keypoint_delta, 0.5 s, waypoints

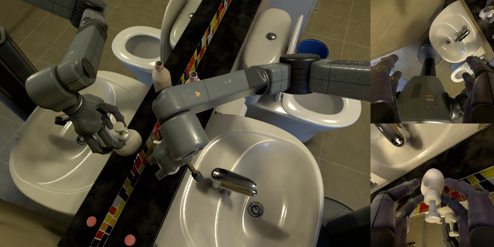R -71 739 293, -19 96 22, -78 -1 -63, 55, tips 22 -37 176, 22 37 176, -22 29 178, -22 -29 179. L 301 333 6, 0 100 0, -37 0 93, 151, tips 22 88 176, 22 -88 176, -22 -88 176, -22 88 176. Camera 856, -4 88 48, 100 4 0

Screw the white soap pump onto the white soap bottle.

R499504502507501504498502493t500496500i500504500m500503500r500497500 L498500501501501500501500500
